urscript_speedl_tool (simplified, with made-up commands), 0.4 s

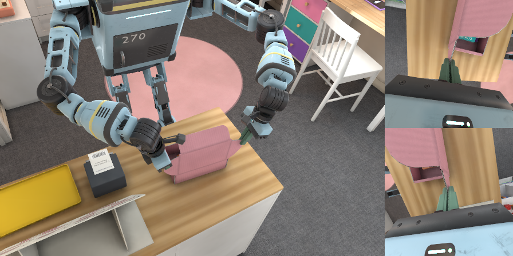R -26 874 568, 27 95 15, 42 2 -91, 2. L 244 871 682, -30 95 -10, -39 -3 92, 2. Base. Camera 1034, 5 77 64, 100 -7 0

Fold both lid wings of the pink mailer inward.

right: speedl(in_tool([0.010, -0.054, 0.005, -0.39, 0.04, 0.80]), a=5)
right: rq_move(255)
left: speedl(in_tool([0.006, 0.054, 0.006, 0.39, 0.01, -0.80]), a=5)
left: rq_move(255)
set_base([0.000, 0.000, 0.000])
